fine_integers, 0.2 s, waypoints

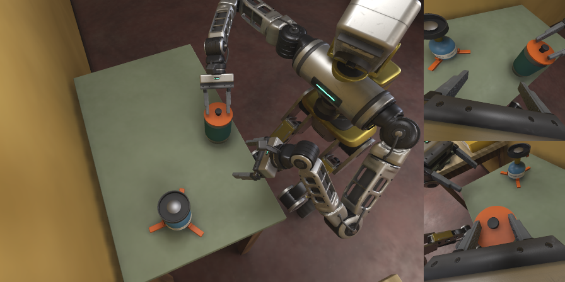R 367 -200 155, 40 66 -64, 85 -52 0, 60. L 406 -3 156, 39 -62 -68, -84 -54 1, 110. Base. Camera 711 265 961, -28 -41 -87, -82 57 0
36668,-19991,15548,-21980,-12341,-10238,5980,40593,-296,15572,22603,-12290,9707,10963,0,0,0

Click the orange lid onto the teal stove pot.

36182,-20872,16347,-21966,-12342,-10254,5980,38515,-5450,15048,21668,-13060,9678,11000,-3,-1,0
